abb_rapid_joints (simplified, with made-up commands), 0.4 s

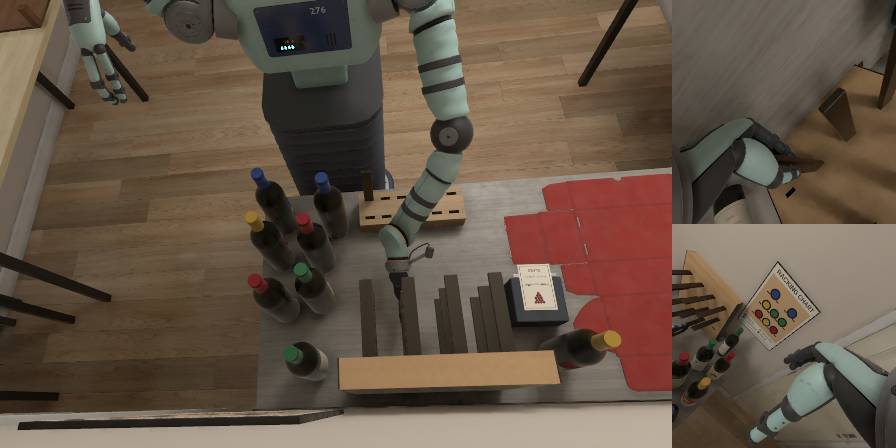R joints 11 143 31 106 157 -87 65, 329 -238 687, 0 0 -100, 100 0 0, 81, tips 13 -10 103, 18 89 104, 3 90 105. L joints 50 23 -96 51 -18 -53 -32, 609 178 95, 96 -1 29, -29 1 96, 4, tips 13 -29 104, 18 -45 106, 4 -46 105. Torso joints 405. Base. Camera 797 129 1140, -39 -10 -91, 2 99 -12
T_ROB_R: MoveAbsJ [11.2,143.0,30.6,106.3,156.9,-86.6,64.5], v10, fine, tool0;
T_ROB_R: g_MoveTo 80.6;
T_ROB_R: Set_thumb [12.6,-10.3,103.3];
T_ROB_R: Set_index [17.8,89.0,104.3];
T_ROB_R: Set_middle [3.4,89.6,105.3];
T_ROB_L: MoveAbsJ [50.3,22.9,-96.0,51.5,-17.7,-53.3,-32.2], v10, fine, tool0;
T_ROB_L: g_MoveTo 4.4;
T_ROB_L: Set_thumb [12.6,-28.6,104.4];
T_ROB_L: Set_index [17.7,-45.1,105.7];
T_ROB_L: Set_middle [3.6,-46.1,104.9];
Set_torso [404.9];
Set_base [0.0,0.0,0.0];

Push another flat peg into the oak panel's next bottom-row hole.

T_ROB_R: MoveAbsJ [11.0,143.0,30.6,106.3,156.9,-86.4,64.4], v10, fine, tool0;
T_ROB_L: MoveAbsJ [50.6,21.9,-96.1,49.2,-18.2,-51.9,-31.9], v30, fine, tool0;
T_ROB_L: g_MoveTo 9.1;
T_ROB_L: Set_thumb [12.4,-26.2,104.6];
T_ROB_L: Set_index [18.1,-47.7,105.7];
T_ROB_L: Set_middle [3.3,-49.2,105.0];
Set_base [0.0,-0.2,0.0];
